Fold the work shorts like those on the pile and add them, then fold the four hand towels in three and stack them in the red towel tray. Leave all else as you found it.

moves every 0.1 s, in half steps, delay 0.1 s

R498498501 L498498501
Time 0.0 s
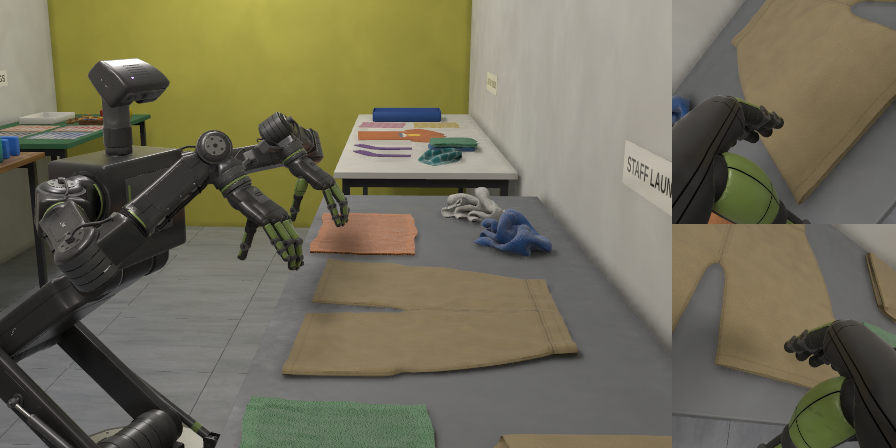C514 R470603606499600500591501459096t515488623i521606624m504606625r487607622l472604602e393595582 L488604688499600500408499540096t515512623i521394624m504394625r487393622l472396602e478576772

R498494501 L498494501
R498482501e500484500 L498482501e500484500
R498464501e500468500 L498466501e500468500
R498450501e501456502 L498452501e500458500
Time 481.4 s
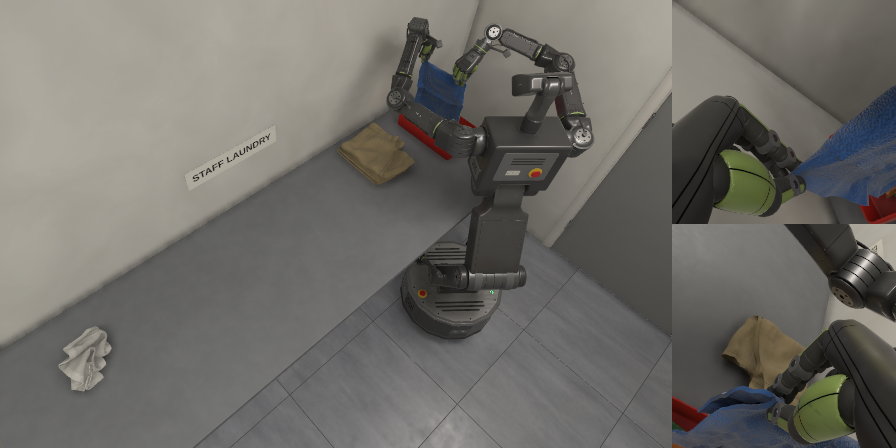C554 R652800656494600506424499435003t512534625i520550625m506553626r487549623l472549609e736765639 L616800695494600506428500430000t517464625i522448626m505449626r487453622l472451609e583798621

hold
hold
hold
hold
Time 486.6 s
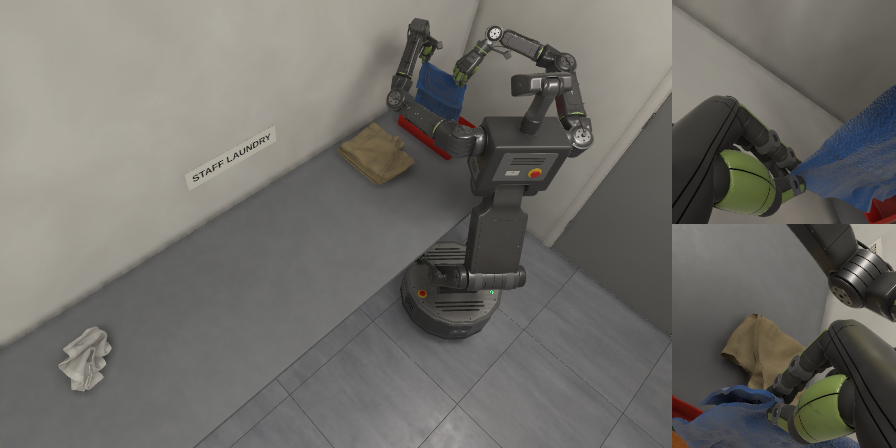C554 R653802656492599509423500436003t512534625i520550625m506553626r487549623l472549609e742765639 L619802695492599509427500431000t517464625i522448626m505449626r487453622l472451609e583800622

R519530490509508509500 L526530498511506509500
R511536491509506507500 L514538497509506507500
R499538492506504505500e516510502 L503538494
R493536491502504502500e502512504 L497536494502504500500
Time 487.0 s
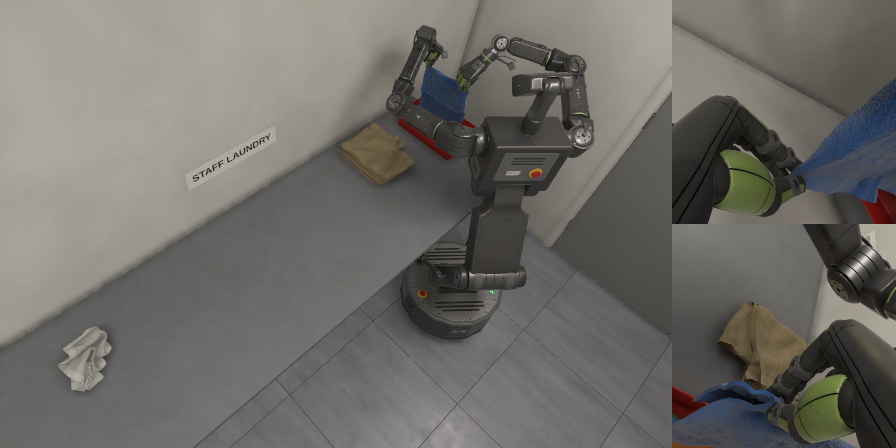C554 R656809655487598516420499440003t512534625i520550625m506553626r487549623l472549609e750768640 L623809695487598516425500434000t517464625i522448626m505449626r487453622l472451609e582805620

R493526491e498512504 L497526494
R497518492500502500500 L499518494500502500500
R501508492 L503508494
L502500496
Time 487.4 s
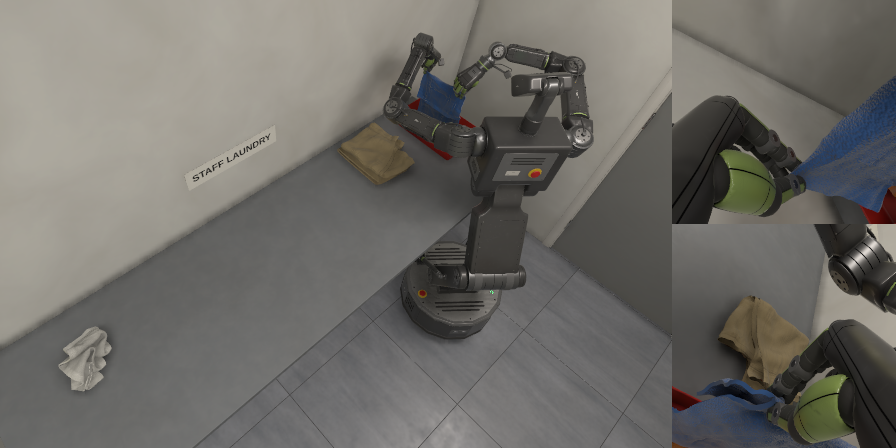C554 R654815653487598517419499441003t512534625i520550625m506553626r487549623l472549609e750769640 L622815695487598517424501436000t517464625i522448626m505449626r487453622l472451609e580808618

hold
R502498498
hold
hold
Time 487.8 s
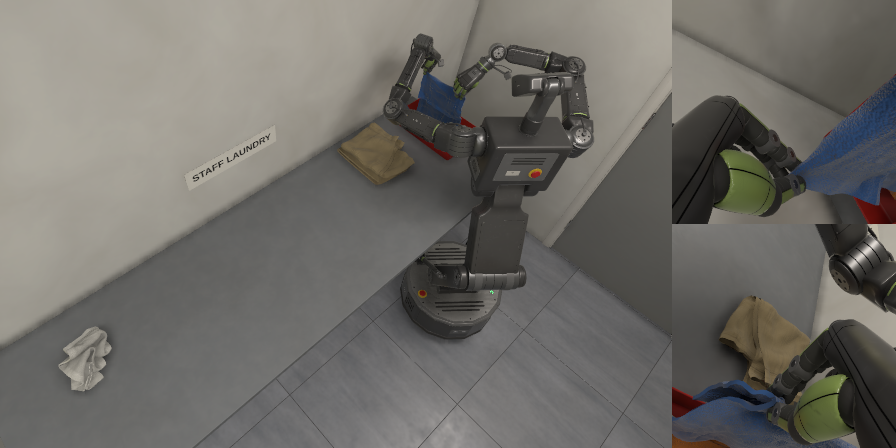C554 R654815653487598516419499441003t512534625i520550625m506553626r487549623l472549609e750770640 L622815695487598517423501436000t517464625i522448626m505449626r487453622l472451609e580809617

hold
hold
hold
hold
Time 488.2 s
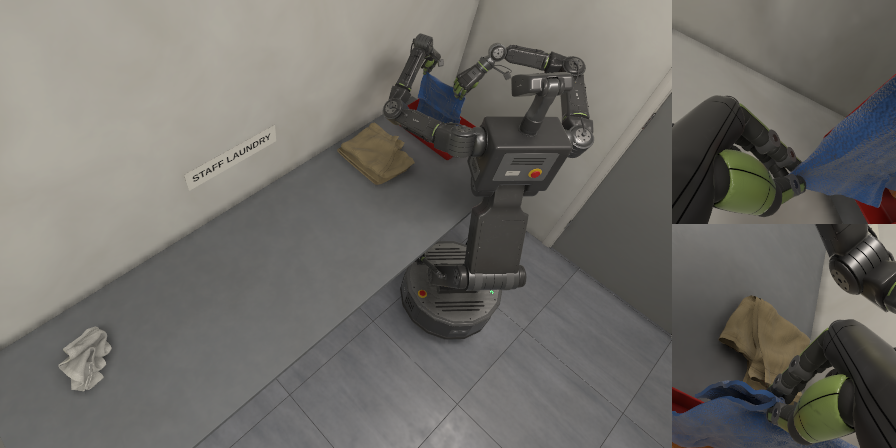C554 R654815653487598516419499441003t512534625i520550625m506553626r487549623l472549609e750770640 L622815695487598516423501436000t517464625i522448626m505449626r487453622l472451609e580808617

hold
hold
hold
hold
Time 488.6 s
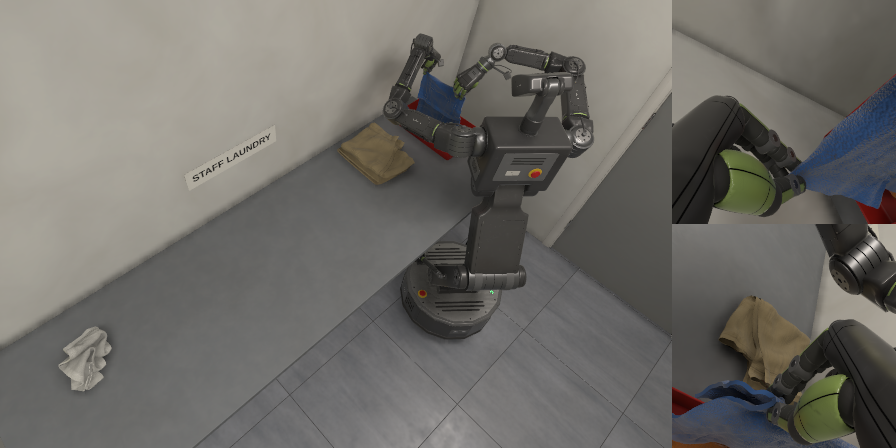C554 R654815653487598516419499441003t512534625i520550625m506553626r487549623l472549609e750770640 L622815695487598516423501436000t517464625i522448626m505449626r487453622l472451609e580808617

hold
hold
hold
hold
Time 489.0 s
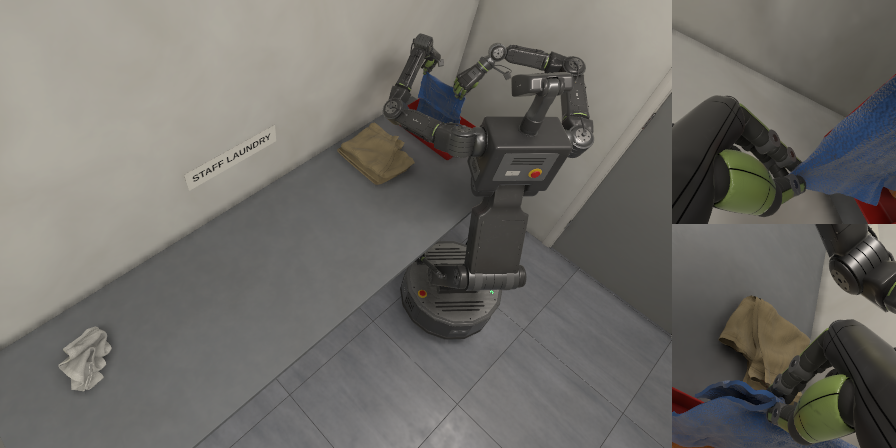C554 R654815653487598516419499441003t512534625i520550625m506553626r487549623l472549609e750770640 L622815695487598516423501436000t517464625i522448626m505449626r487453622l472451609e580808617

hold
hold
hold
hold
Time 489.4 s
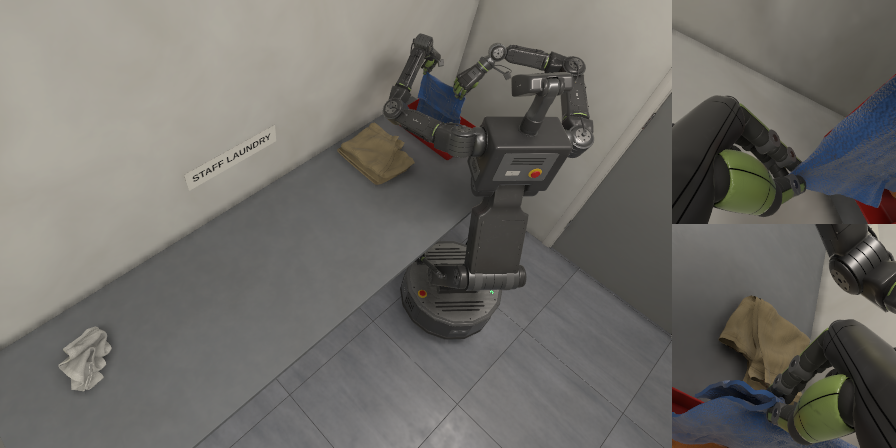C554 R654815653487598516419499441003t512534625i520550625m506553626r487549623l472549609e750770640 L622815695487598516423501436000t517464625i522448626m505449626r487453622l472451609e580808617

hold
hold
hold
hold
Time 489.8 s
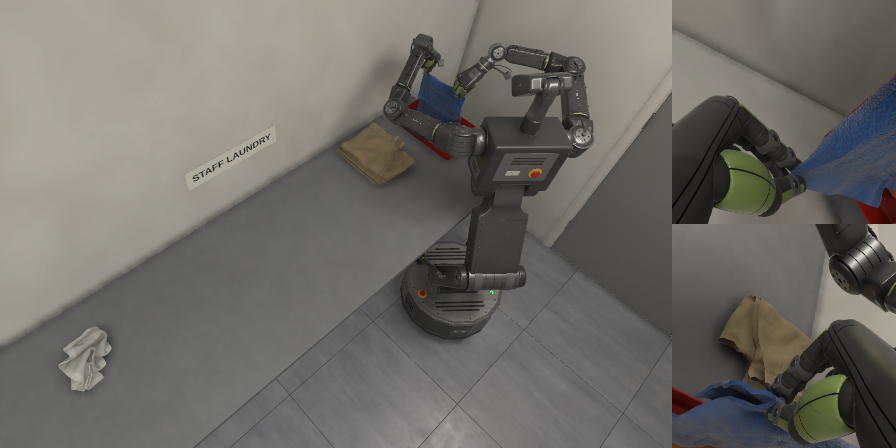C554 R654815653487598516419499441003t512534625i520550625m506553626r487549623l472549609e750770640 L622815695487598516423501436000t517464625i522448626m505449626r487453622l472451609e580808617

hold
hold
hold
hold
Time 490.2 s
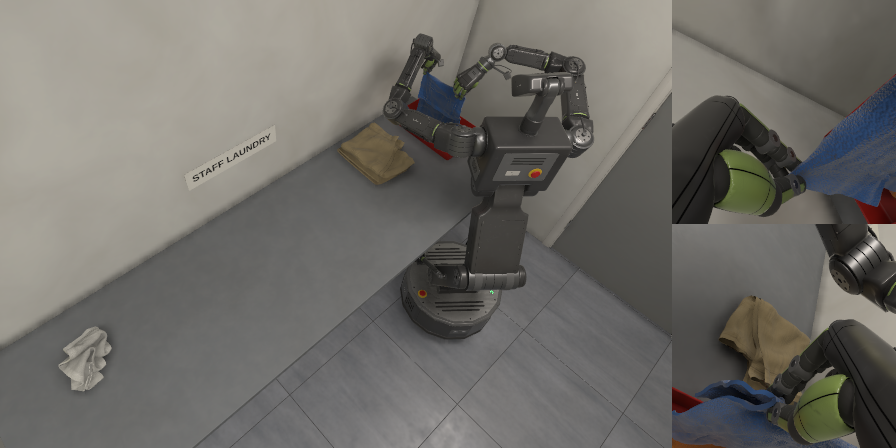C554 R654815653487598516419499441003t512534625i520550625m506553626r487549623l472549609e750770640 L622815695487598516423501436000t517464625i522448626m505449626r487453622l472451609e580808617

hold
hold
hold
hold
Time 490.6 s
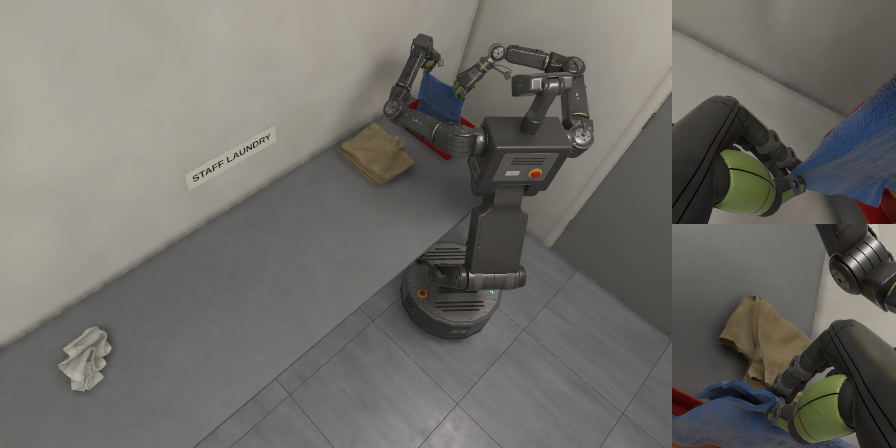C554 R654815653487598516419499441003t512534625i520550625m506553626r487549623l472549609e750770640 L622815695487598516423501436000t517464625i522448626m505449626r487453622l472451609e580808617

hold
hold
hold
hold
